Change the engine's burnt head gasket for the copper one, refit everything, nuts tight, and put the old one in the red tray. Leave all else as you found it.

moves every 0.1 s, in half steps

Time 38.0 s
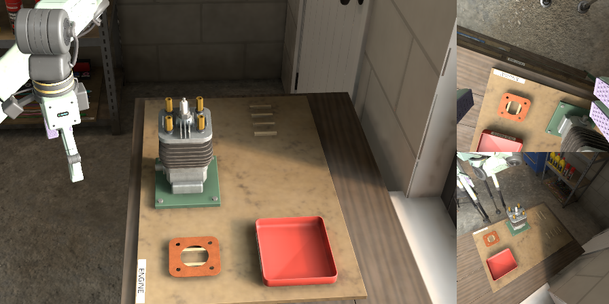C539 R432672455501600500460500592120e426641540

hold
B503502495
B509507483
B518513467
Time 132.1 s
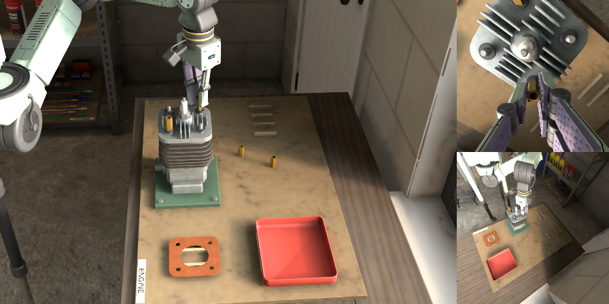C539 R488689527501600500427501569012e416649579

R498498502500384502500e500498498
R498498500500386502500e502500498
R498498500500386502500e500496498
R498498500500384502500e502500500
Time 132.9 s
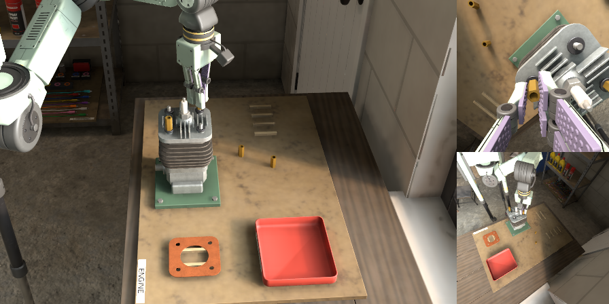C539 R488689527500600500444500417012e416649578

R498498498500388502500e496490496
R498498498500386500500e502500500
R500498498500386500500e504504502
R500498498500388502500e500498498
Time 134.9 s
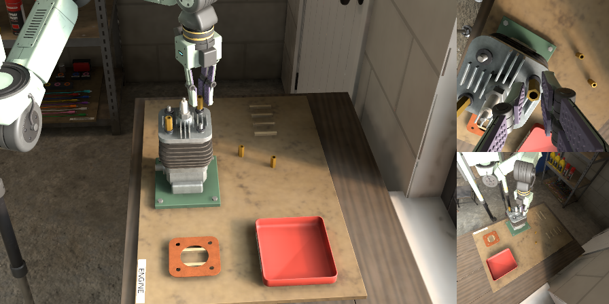C539 R487689527500600500587500549019e414646577

R500502500500592500500e526550518
R500502500500608500500
R500502500500614500500
R500500500500614500500e514522504
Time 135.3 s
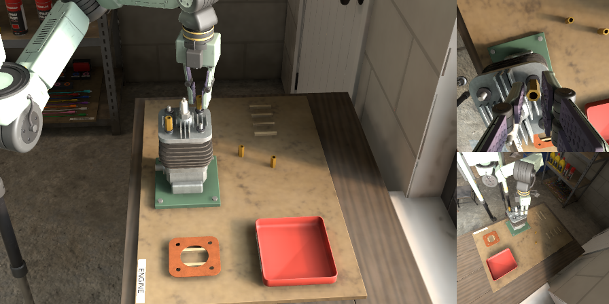C539 R487689527500600500595500469019e420656580

R500500500500614500500e500500500
R500500500500612498500e500502500
R500500500500616498500e500500500
R500500500500614500500e498496500
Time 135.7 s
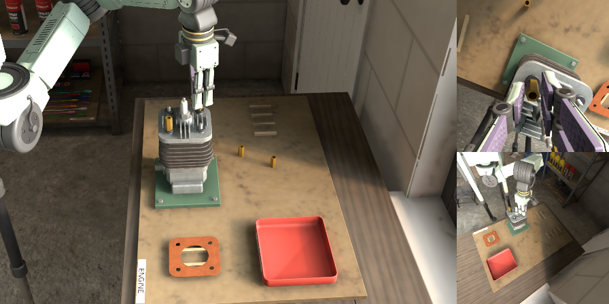C539 R487689527500600500538500407019e420657580

R500500500500612500500e502500500
R500500500500614500500e500500500
R500500500500612500500e500500500
R500500500500614498500e498500500
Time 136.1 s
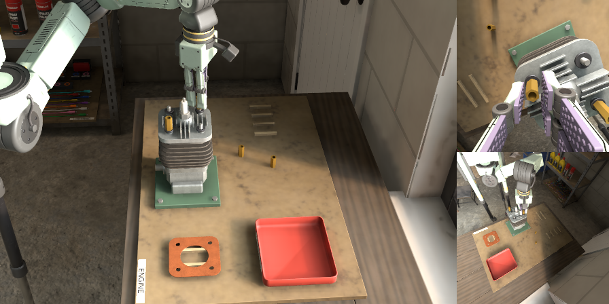C539 R487689527500600500454500411019e421657580

R500500500500612498500e498500500
R500500502500614500500e502502500
R500500500500614500500e500498500
R500500500500614500500e500498500
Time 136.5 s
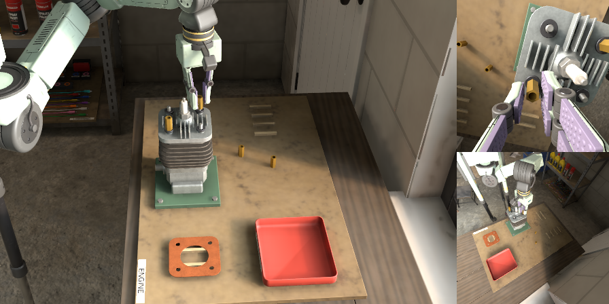C539 R487689527500600500403500477019e420657581

R500500500500614500500e502502500
R500500500500614500500e500498498
R500500500500614500500e500502500
R500498500500614500500e502502500
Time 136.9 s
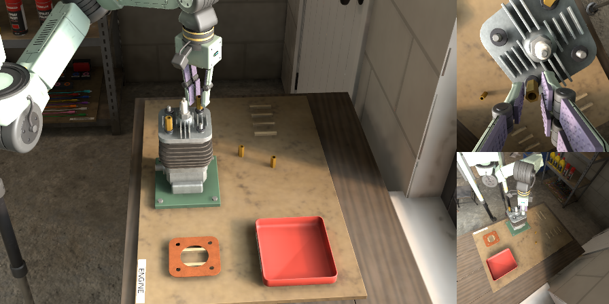C539 R487689527500600500419500559019e421657580

R502500500500614498500e496494500
R500500500500614498500e500504502
R498500500500606500500e500500500
R500500500500564500500
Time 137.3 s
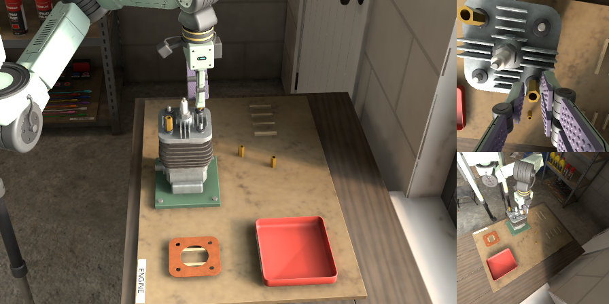C539 R487689527500600500486500599019e420657581

R500500500500524500500
R500500500
hold
R500500500500498500481
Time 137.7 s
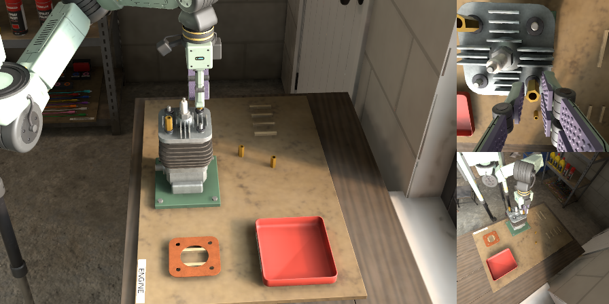C539 R487689527500600500491500600019e421657581

R500500500500496500500
R500500500500486500500e494486496
R500500502500446500500
R500500502500408502500
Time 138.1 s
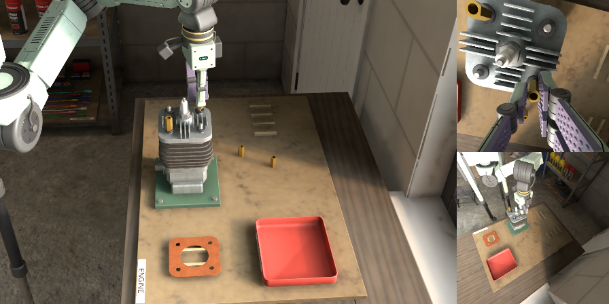C539 R487689527500600500463500593012e419654580

R500498502500392502500
R500498502500388500500e484472490
R500498502502388500500e498496498
R500498502502386502500e502498500
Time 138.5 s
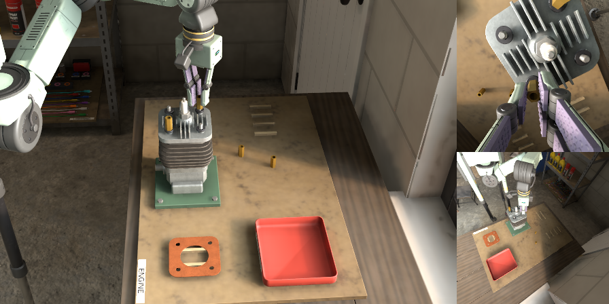C539 R488689527500600500406500534012e416649578

R498498502500388502500e500498500
R498498502500388500500e500504502
R498498502500388500500e496494498
R498498500500388502500e498492496
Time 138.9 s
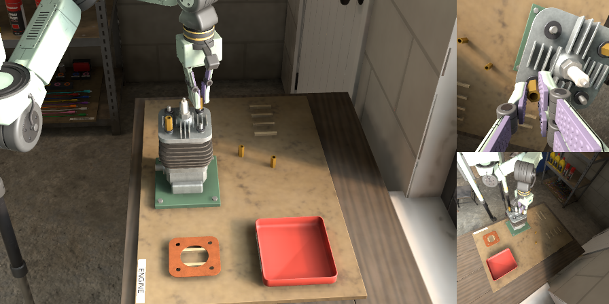C539 R488689527500600500412500453012e416648578

R498498500500386502500e502502500
R498496500500386502500e502502500
R498496500500388502500e500498498
R498496500500390502500e502502500
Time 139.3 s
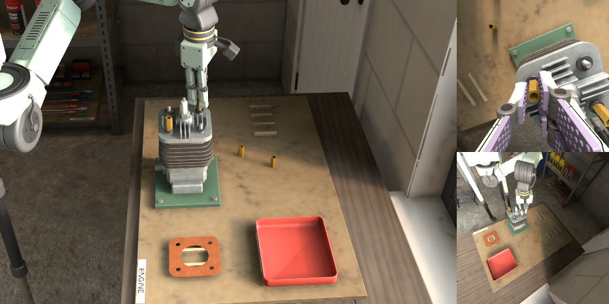C539 R488689527500600500468500405012e416648578

R498496498500388500500e504502500
R498496498500390500500e500494498
R500496498500390502500e500496498
R500496498500388502500e500494496
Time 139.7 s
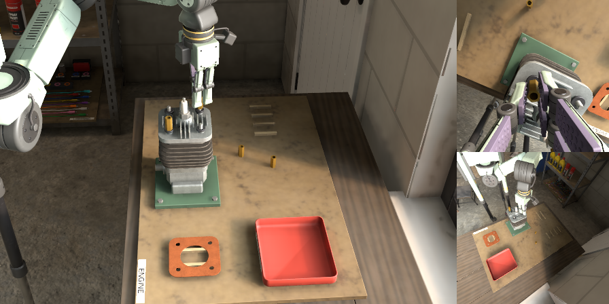C539 R487689527500600500559500419012e416648578

R500496498500388500500e498496498
R500496498500388500500e502504502
R500494498500390500500e504502500
R502494498500390500500e498494498
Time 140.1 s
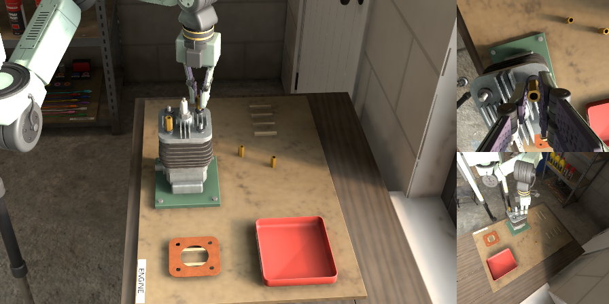C539 R487689527500600500600500490012e416648578

R502494498500386500500e494486494
R500496500500396500500e494488496
R500500500500438500500
R500502500500478500500
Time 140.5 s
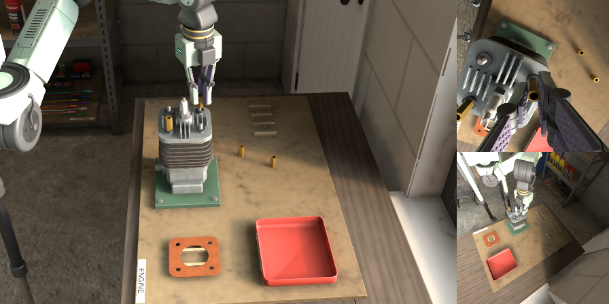C539 R487688527500600500588500548012e415646577

R500502500500496500500
hold
R502496502500502500500
R504482502500512500500
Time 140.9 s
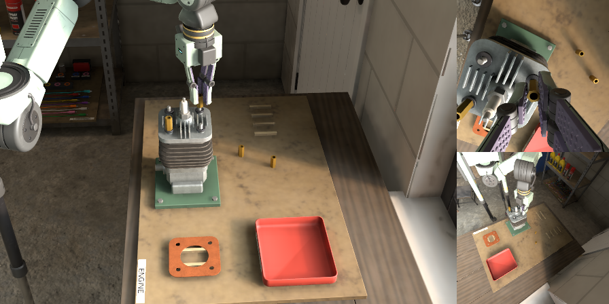C539 R487687527500600500588500548012e414646577

R512470506500528500500
R538472518500560500500
R564480529500588500500
R582492537500600498500e574548489
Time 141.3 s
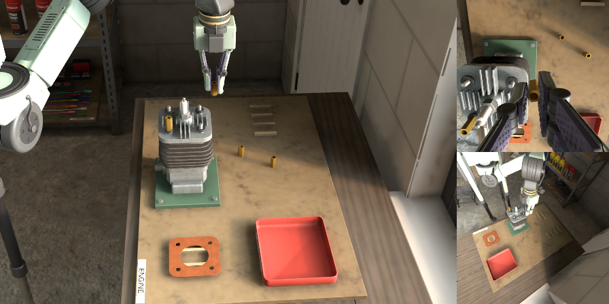C539 R498682532499600499600501499012e422649576

R588500541500606498500
R586508539502606498500
R580516535502606498500
R568530531502606498500e534514482
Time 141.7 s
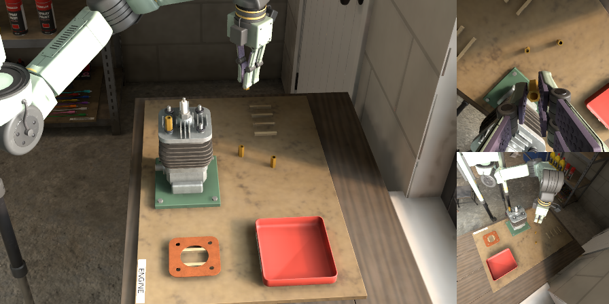C539 R516684540499600499568500427012e438658571

R556542525500606496500e518500488
R540554520500604496500e512508496
R530566516500604498500e510530504
R522578512500604498500e506534510
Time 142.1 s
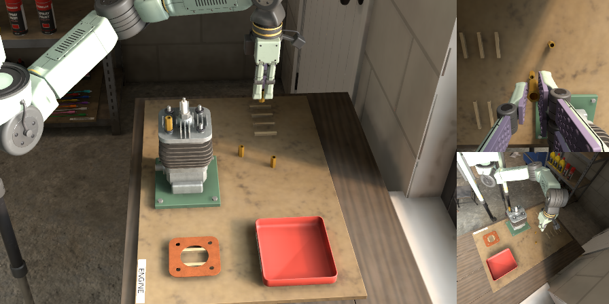C539 R524697544499600500496500400012e442661570

R514584506500604498500e498530514
R506592504500604498500e496542518
R502596500498602498500
R500598500498598498500
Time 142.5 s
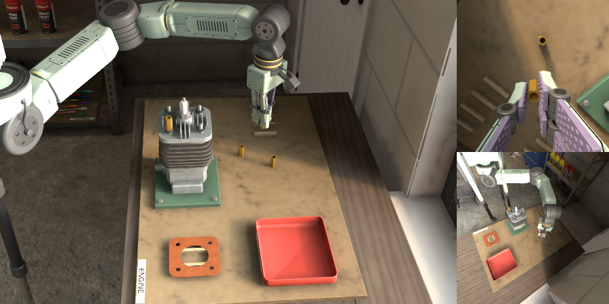C539 R525715545500600500433500426012e441671574

R500598500500588500500
R500584500500552500500
R500564500500518500500
R500542500
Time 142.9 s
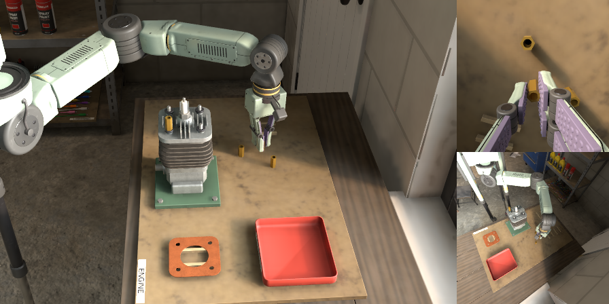C539 R525735545500600500408500460012e441681576

R498530500
R500514498
hold
R500502500
hold
R500502500500500500510
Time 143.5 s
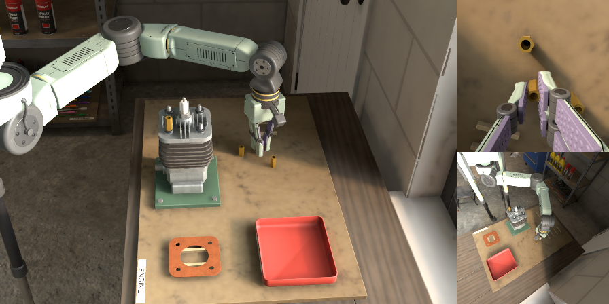C539 R525737545500600500409500460012e441683576

R500502500500500500509
hold
R500500500
R500496500
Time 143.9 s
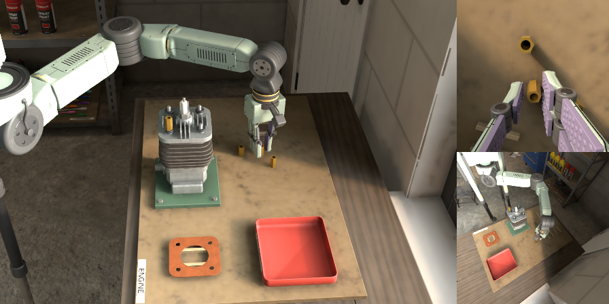C539 R525738545500600500408500460021e441683576

R500476500
R500450500500502500500
R500416500500522500500
R500394500500542500500
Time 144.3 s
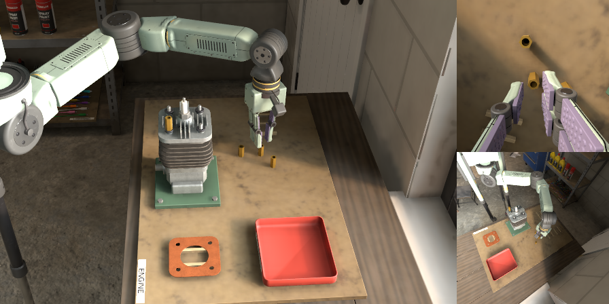C539 R525727545500600500406500466021e441678575

R502380500500552500500
R500376500500556500500e502422476
R496374498500558500500e502420472
R490374494500560500500
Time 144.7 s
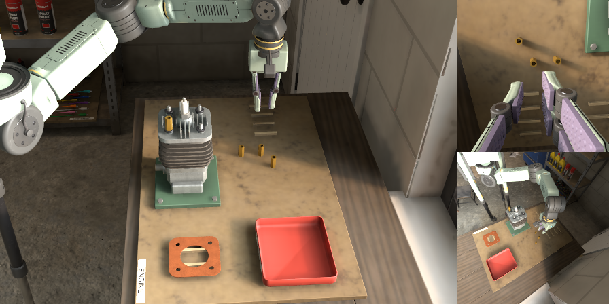C539 R525700545500600500400500507021e441662571

R476380482500566500500
R456396471500570500500
R431424455500572500500
R411452443500570500500
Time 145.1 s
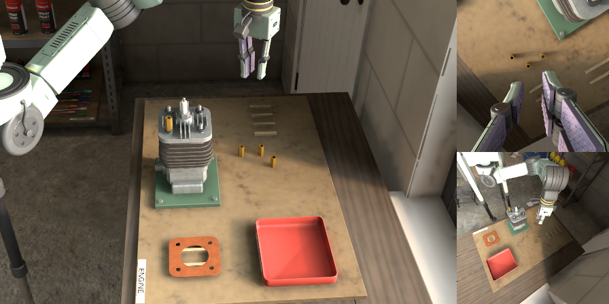C539 R518678540501600500413501550021e438653568

R399478435500564500500e448482527
R393496431500558502500e446482525
R393502431500554502500e460496522
R395504431498556502500e474510520
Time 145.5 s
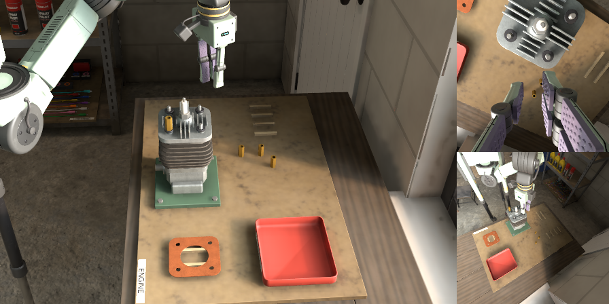C539 R493674523501600501451500587021e428650574

R399506435498554504500
R405510439498552504500
R431524455498542502500e488508510
R462538474498526502500e478498510
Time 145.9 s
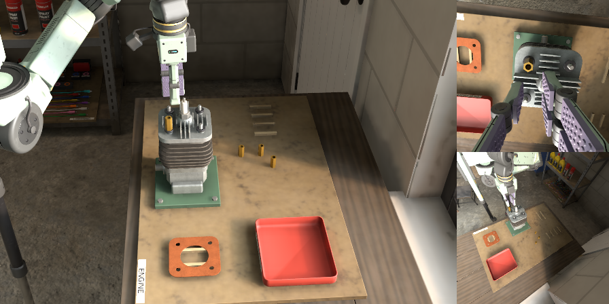C539 R474677510501600501487500599021e425653577

R482548490498512502500e484508510
R496552498e494522512
R500548500
R500536498
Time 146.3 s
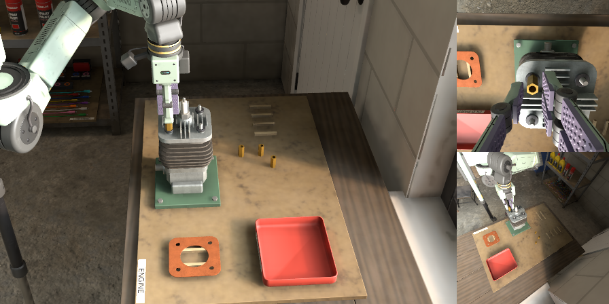C539 R472687509500600500492500600021e422656579

R500520500
R500506500500500500500
hold
hold
R500500500500500500479
